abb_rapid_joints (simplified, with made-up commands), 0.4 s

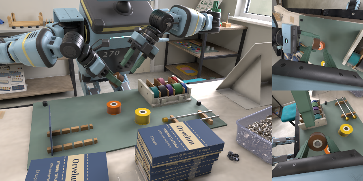R joints 110 71 -68 129 -69 57 -28, 434 -171 119, 11 71 -69, 99 -16 0, 55. L joints 136 15 -86 100 110 -58 75, 440 -120 168, -10 -60 -79, 12 78 -61, 41. Torso joints 266. Base. Camera 1150 -496 454, -78 45 -44, 49 87 2
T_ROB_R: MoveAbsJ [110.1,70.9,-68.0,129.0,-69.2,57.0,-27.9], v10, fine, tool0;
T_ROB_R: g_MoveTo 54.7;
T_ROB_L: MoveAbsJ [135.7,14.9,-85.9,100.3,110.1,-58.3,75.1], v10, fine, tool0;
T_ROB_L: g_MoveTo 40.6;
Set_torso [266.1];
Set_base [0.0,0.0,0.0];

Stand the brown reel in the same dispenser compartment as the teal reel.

T_ROB_R: MoveAbsJ [107.7,70.9,-67.1,129.8,-67.6,51.1,-29.8], v50, fine, tool0;
T_ROB_R: g_MoveTo 48.2;
T_ROB_L: MoveAbsJ [135.7,15.0,-85.9,100.4,110.0,-58.2,75.2], v10, fine, tool0;
Set_base [0.1,0.0,0.0];
